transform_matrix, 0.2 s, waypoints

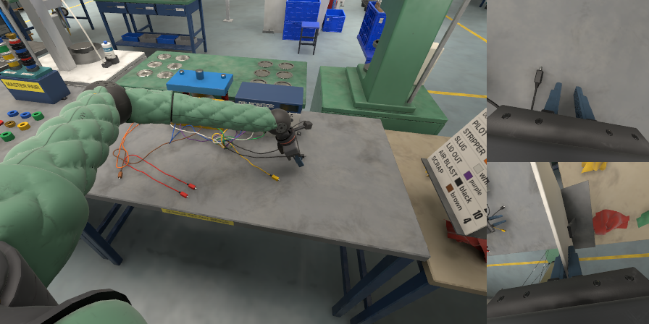R 775 -478 380, -3 20 -98, 13 -97 -20, 4. L 814 31 41, 15 -48 -87, -95 -32 1, 25. Base. Head 19 45. Camera 143 24 671, 66 24 -71, 33 -94 -1
right matrix: 0.991 0.129 -0.027 0.775 0.132 -0.970 0.202 -0.478 0.000 -0.204 -0.979 0.380; gripper: 0.004
left matrix: 0.276 -0.949 0.153 0.814 -0.820 -0.316 -0.477 0.031 0.501 0.006 -0.865 0.041; gripper: 0.025
base: 0.000 0.000 0.000
head: 0.340 0.777

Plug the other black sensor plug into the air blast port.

right matrix: 0.991 0.129 -0.029 0.775 0.132 -0.969 0.209 -0.478 -0.001 -0.211 -0.978 0.382; gripper: 0.000
left matrix: 0.278 -0.948 0.154 0.836 -0.819 -0.318 -0.478 0.033 0.502 0.007 -0.865 0.041
